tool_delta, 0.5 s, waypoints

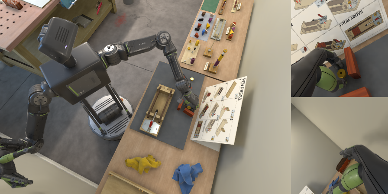R -449 607 -8, 99 9 13, 14 -5 -99, 96, tips 15 -12 123, 21 106 124, 4 106 125, -13 107 122, -28 104 102. L 289 1002 355, -6 99 -13, -93 0 38, 29, tips 15 -25 125, 24 -69 125, 6 -70 125, -10 -40 66, -21 -39 60. Base. Camera 1030, -2 92 40, 100 2 0

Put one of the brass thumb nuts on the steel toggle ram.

R500500500 L500501502499500500476t500493500i500507500m500508500r499500500l500500500 B500500500
